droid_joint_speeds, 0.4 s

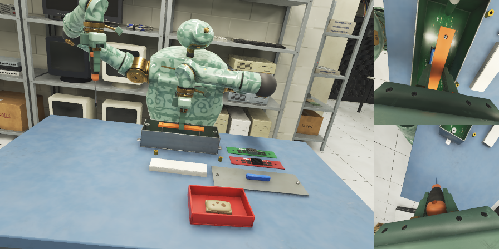R joints 162 61 -113 102 -115 144 -142, 430 -343 275, 1 0 -100, 80 60 1, 31. L joints 115 13 -87 107 138 -112 41, 422 -8 86, 0 0 -100, 100 0 0, 27. Torso joints 204. Base. Camera 1376 -27 463, -93 4 -36, 0 99 12

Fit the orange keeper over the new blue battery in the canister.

[0.00, 0.00, 0.00, 0.00, 0.00, 0.00, 0.00, 1.00, -0.01, 0.00, -0.01, 0.00, -0.02, 0.01, 0.00, 0.81, 0.000, 0.000, 0.000, 0.000]
